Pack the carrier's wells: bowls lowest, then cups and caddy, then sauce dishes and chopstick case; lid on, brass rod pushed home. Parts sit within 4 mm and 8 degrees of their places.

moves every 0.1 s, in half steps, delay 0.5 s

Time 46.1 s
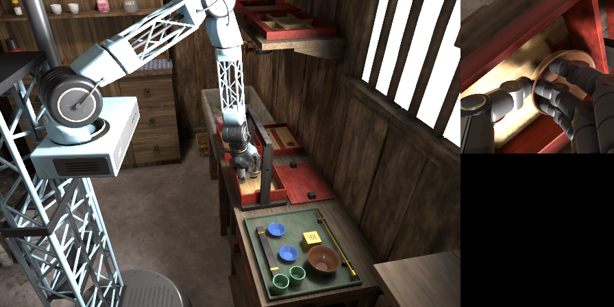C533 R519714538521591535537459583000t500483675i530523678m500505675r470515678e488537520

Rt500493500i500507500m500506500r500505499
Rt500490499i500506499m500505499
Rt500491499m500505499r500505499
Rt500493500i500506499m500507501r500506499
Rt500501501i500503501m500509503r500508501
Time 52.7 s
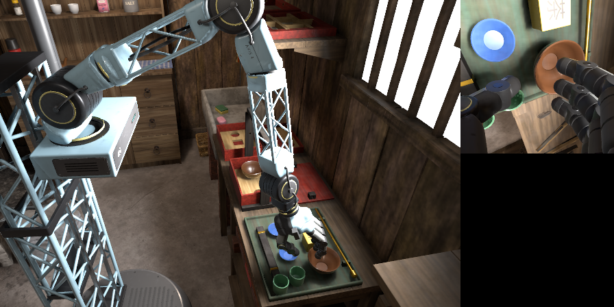C533 R562707424537593500593463497043t500466675i530532678m500532678r470532678e508533445

Re501500502
R499498498
hold
R499500498t500503500i500497500m500497500r500497500
Rt500504500i500496500m500496500r500495500
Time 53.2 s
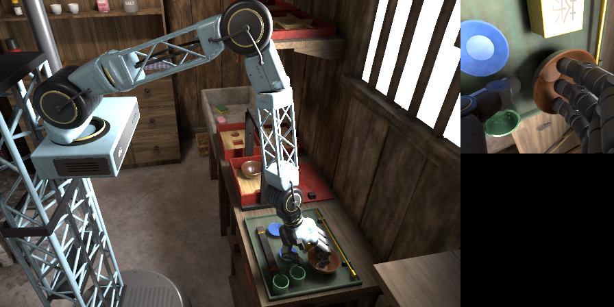C533 R565716424538593499593462498043t500466675i530532678m500532678r470532678e512541446

Ri500496500m500496500
Rt500504500i500496500m500496500r500495500
Rt500504500i500496500m500496500r500495500
Rt500504500i500496500m500496500r500495500
Rt500504500i500496500m500496500r500495500
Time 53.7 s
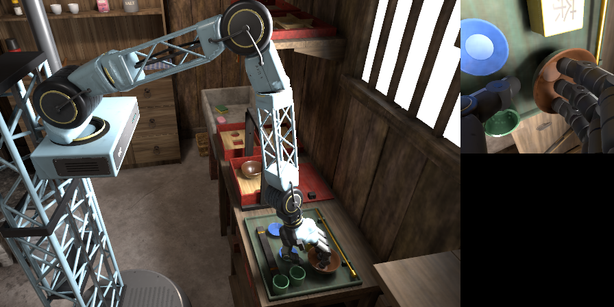C533 R565716424538593499592462499042t500466675i530531678m500531678r470531678e512541446

Rt500504500i500496500m500496500r500495500
Rt500504500i500496500m500496500r500501500
Rt500504500i500496500m500496500r500501500
Rt500504500i500496500m500496500r500502500
Rt500504500i500501500m500496500
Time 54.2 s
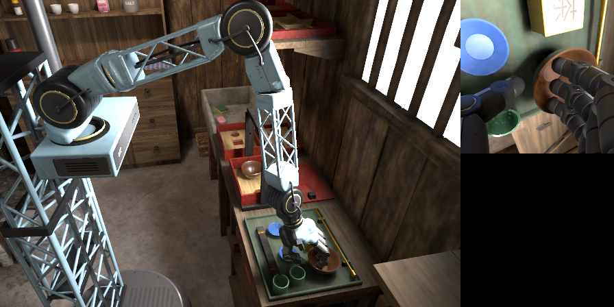C533 R565716424538593499592462499030t500472675i530525678m500525678r470524678e512541446

Rt500504501m500496500
Rt500504501i500502500m500496500
Rt500504500m500496500
Rt500505500m500496500
Rt500505500m500496500
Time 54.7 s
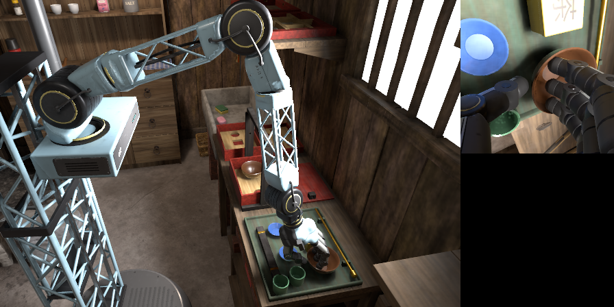C533 R565716424538592499592462498019t500477675i530521678m500520678r470524678e512540446

Rt500502500m500496500
Rt500499500m500496500
Rm500496500
Rm500496500
Rt500506498i500498499m500499499r500497499
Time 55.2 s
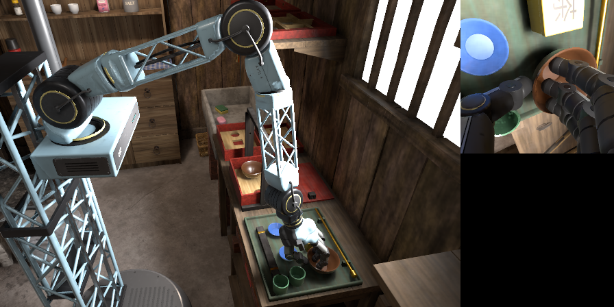C533 R565716424538593499592462498008t500483676i530523678m500514678r470524678e512541446

Rt500513495i500494498m500497498r500494498
Rt500519492i500491497m500494497r500490497
R500486500t500518492i500490497m500493497r500489497
R500464500i500490497
R498434501m500492497e475440490
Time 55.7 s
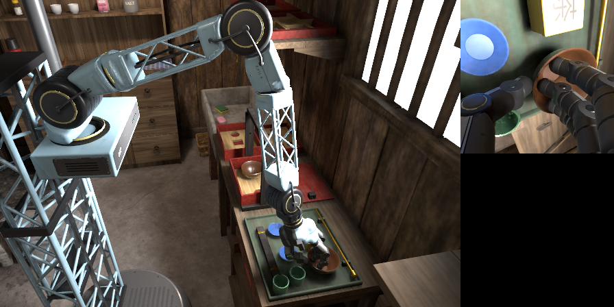C533 R565716424538593499592462498003t500482676i530523678m500509678r470524678e512541446

R497412503500502500500i500490497e462420483
R480410518502504499500e458416505
R455426541502508501500
R430448564501512502500
R419466577500516500500
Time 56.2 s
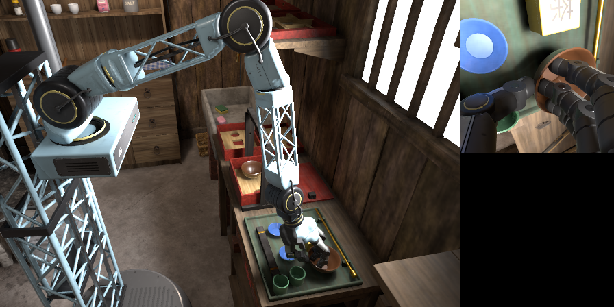C533 R565711424538593499593462499000t500487675i530522677m500508677r470523678e509535445

R413480579500516500500
R411486577500516500500
R413484577498516501500
R411484579498516501500
R412484581500516500500
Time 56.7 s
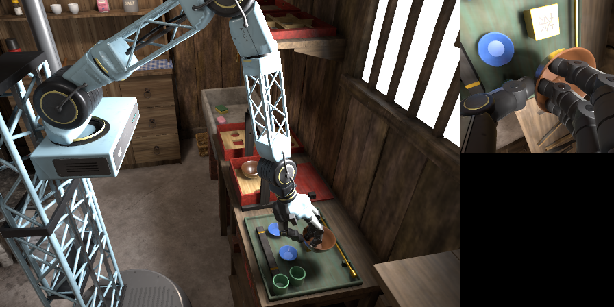C533 R555693433537593498592462492000t500487675i530522678m500508677r470523678e500518459

R413486579500516500500
R413486577501516502500
R413486579499516502500
R415484578500516500500
R418486580500516500500
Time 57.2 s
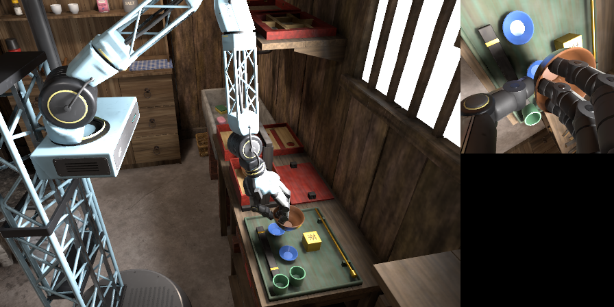C533 R533689452537593492590462479000t500487675i530522678m500508677r470523678e490513487

R423488578500516500500
R433492582498516501500
R444496585498518501500
R458500592500520500500
R474506596500520500500e418510573
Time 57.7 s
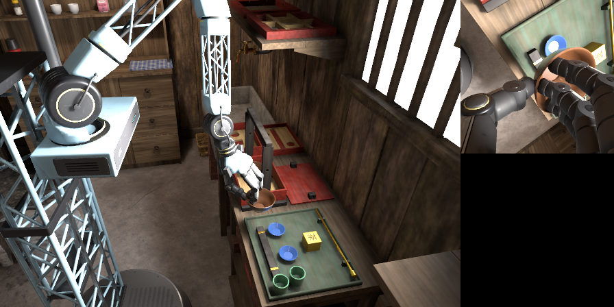C533 R511685472536593487586462467000t500487675i530522678m500508677r470523678e474509511

R503516596500520500500e425526576
R532526599501520502500
R557532597498520501500
R569534589498518501500
R572536576499514498500
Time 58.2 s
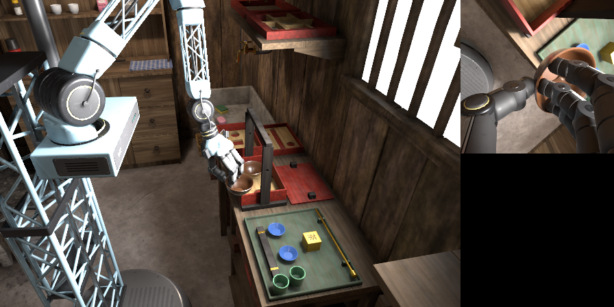C533 R497684493533593482580462453000t500487675i530522678m500508677r470523678e452509532

R573538563499512498500
R567544540499508498500
R554548525t500515493m500492496r500489496
R539550508
R526552504
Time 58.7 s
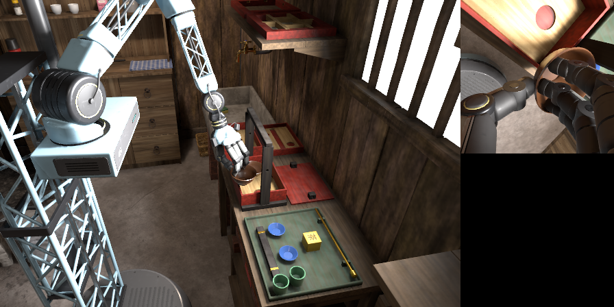C533 R507691517528593475571463441000t500487675i530522678m500508677r470523678e439525551

R514550498502500499500
R508544500
R504528499
R500510500
hold
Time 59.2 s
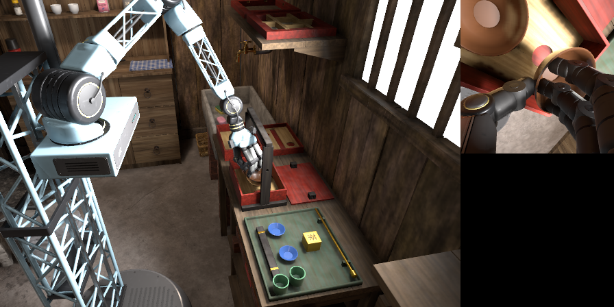C533 R521703525527593474568462438000t500486675i530522678m500508677r470523678e444541557

hold
hold
R499502498497500497500
R498506499494500493500
R496512499492500492500
